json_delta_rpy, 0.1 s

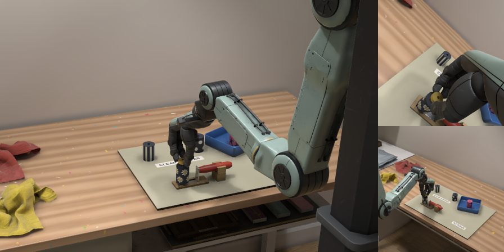R 612 88 97, 0 1 -100, 99 13 0, 17, tips 20 34 149, 31 71 150, 8 70 150, -13 51 67. Base. Camera -832 725 933, 83 -37 -42, -40 -92 2

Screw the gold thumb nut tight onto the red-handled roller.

{"arm": {"position": {"x": -0.6, "y": -1.1, "z": 0.2}, "rotation": {"roll": -0.4, "pitch": -0.1, "yaw": -6.6}, "grip": 0.02}}
